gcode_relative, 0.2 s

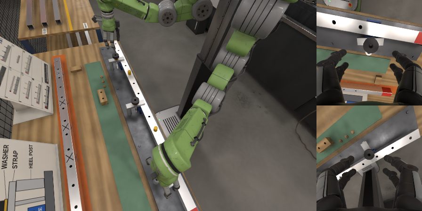R 435 -325 198, 0 0 -100, -50 -86 0, 69, tips 19 -43 147, 18 43 146, -18 43 147, -18 -42 146. L 465 436 142, 0 -1 -100, -14 99 -1, 109, tips 18 62 147, 18 -62 147, -18 -62 147, -18 63 146. Base. Camera 560 503 752, -29 -48 -83, -91 41 8

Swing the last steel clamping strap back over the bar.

T1 G91 G1 X0.0 Y0.0 Z0.0 A0.0 B0.0 C0.0 S69.3
T2 G91 G1 X-2.9 Y-0.5 Z-25.7 A0.6 B-0.2 C0.5 S109.1
